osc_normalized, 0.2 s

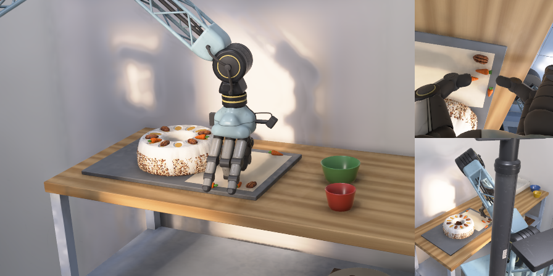R 743 -251 46, -1 1 -100, -88 -47 0, 48, tips 0 -37 158, 30 124 157, 0 35 160, -30 125 157. Base. Camera -303 -1434 669, 60 74 -32, 76 -64 -6

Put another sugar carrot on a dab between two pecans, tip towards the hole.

[0.001, -0.003, 0.000, 0.001, -0.001, -0.004, 0.36, 0.000, 0.000, 0.000, 0.000, 0.000, 0.000, 0.000, 0.000, 0.000, 0.000, 0.000, 0.000, 0.000, 0.000, 0.000]
